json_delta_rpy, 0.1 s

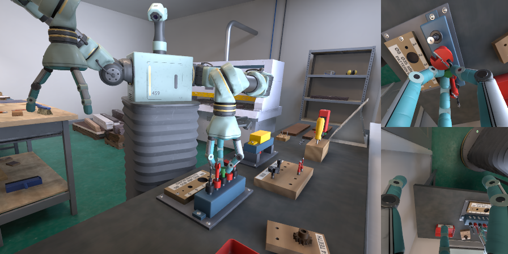R 381 -357 272, 0 0 -100, 0 100 0, 142, tips 0 -82 147, 71 41 147, -71 41 147. L 546 11 110, 0 1 -100, 83 55 1, 10, tips 0 21 146, 8 -3 145, -9 -4 145. Base. Camera 994 -314 345, -87 44 -22, 44 90 3

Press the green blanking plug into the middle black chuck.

{"left": {"position": {"x": 0.1, "y": 0.7, "z": -1.6}, "rotation": {"roll": -0.3, "pitch": 0.6, "yaw": 0.0}, "grip": 0.00}}
